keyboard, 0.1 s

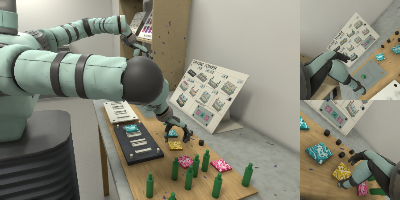R 112 408 622, 0 100 0, 100 0 8, 59, tips 13 3 104, 20 75 105, 5 75 105. L -35 178 886, 0 100 0, -93 0 -37, 81, tips 13 10 103, 18 -89 104, 3 -90 105. Base. Camera 450, 1 37 93, 100 -3 0

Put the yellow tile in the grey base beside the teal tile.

R> f6 x6 thumb 0 2 0 index 0 -3 0 middle 0 -2 0
